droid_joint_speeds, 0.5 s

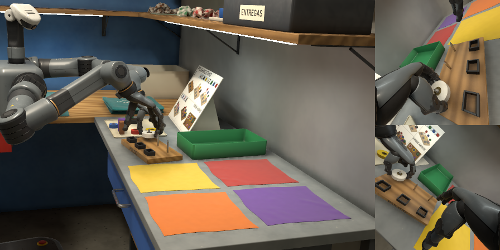R joints -37 71 57 134 83 -79 19, 401 -455 135, 0 0 -100, 100 0 0, 96, tips 17 -13 122, 29 106 124, 6 107 125, -18 107 121. L joints 95 14 -73 68 -105 58 -147, 510 -260 54, 0 -1 -100, -70 71 -1, 50, tips 17 -12 124, 26 -78 125, 6 -78 125, -14 -43 56. Torso joints 481. Base. Camera -193 -1966 549, 44 86 -24, 89 -44 5

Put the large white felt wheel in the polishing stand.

[0.00, 0.00, 0.00, 0.00, 0.00, 0.00, 0.00, 0.00, 0.000, 0.000, 0.000, 0.000, 0.000, 0.000, 0.000, 0.000, 0.000, 0.000, 0.000, 0.000, -0.03, -0.01, -0.03, 0.00, -0.03, -0.04, 0.02, 0.63, 0.000, 0.000, 0.000, 0.000, 0.000, 0.000, 0.000, 0.000, 0.000, 0.000, 0.000, 0.000, 0.000, 0.000, 0.000, 0.000]
